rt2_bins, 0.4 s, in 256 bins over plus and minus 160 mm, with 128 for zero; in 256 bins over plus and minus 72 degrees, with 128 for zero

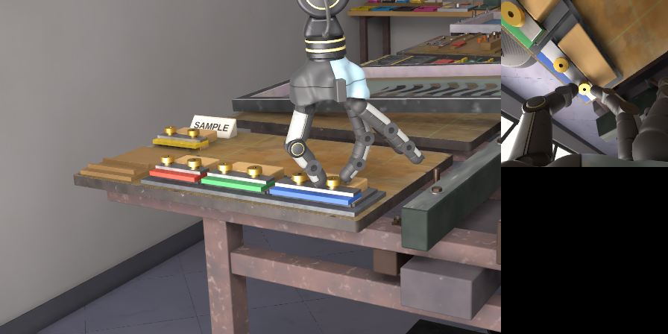R 688 -110 57, 3 0 -100, 100 -1 3, 20, tips 0 -23 176, 30 124 157, 0 21 178, -30 125 157. Base. Camera 295 -1281 431, 21 94 -28, 97 -24 -6

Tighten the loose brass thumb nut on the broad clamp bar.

0 128 127 128 128 128 82 254 128 142 121 128 123 132 128 107 117 128 122 133 128 128 128
